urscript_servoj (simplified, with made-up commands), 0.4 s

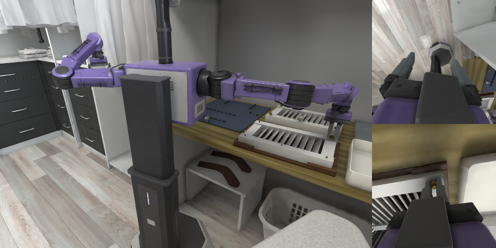R joints 104 95 68 66 -58 -99 11, 351 -722 70, 0 0 -100, -16 -99 0, 16. L joints 89 141 121 125 -6 -153 103, 147 536 289, 0 0 -100, 77 -64 0, 94. Torso joints 807. Base. Camera -744 -513 528, 81 43 -40, 46 -89 -2
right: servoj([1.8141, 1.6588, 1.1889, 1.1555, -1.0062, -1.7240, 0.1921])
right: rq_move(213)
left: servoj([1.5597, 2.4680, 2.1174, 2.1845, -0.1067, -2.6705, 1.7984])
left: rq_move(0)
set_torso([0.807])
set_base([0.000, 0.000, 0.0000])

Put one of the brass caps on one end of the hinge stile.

right: servoj([1.7907, 1.6314, 1.1459, 1.1195, -0.9925, -1.6565, 0.1480])
right: rq_move(254)
left: servoj([1.5495, 2.4641, 2.1287, 2.1910, -0.1023, -2.6648, 1.8070])
set_base([0.000, 0.000, -0.0003])
